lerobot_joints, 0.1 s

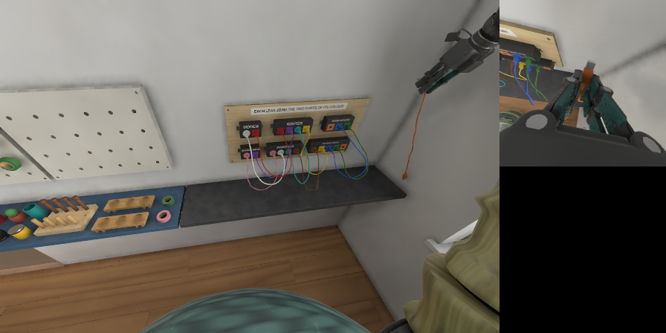R joints 155 12 -50 81 39 -56 -61, 706 -743 1233, 50 -4 -87, -7 -100 0, 14. Torso joints 545. Base. Camera 135 -12 1403, 76 -10 -65, -13 -99 0
{"j1.pos": 154.8, "j2.pos": 12.3, "j3.pos": -49.9, "j4.pos": 81.4, "j5.pos": 39.2, "j6.pos": -55.9, "j7.pos": -61.4, "grip.pos": 12, "t1.pos": 545.2, "forward.pos": 0.0, "left.pos": 0.0, "turn_left.pos": 0.0}

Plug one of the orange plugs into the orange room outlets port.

{"j1.pos": 154.2, "j2.pos": 12.6, "j3.pos": -49.5, "j4.pos": 80.6, "j5.pos": 39.5, "j6.pos": -55.7, "j7.pos": -61.0, "grip.pos": 0, "t1.pos": 545.1, "forward.pos": 0.0, "left.pos": 0.0, "turn_left.pos": 0.0}
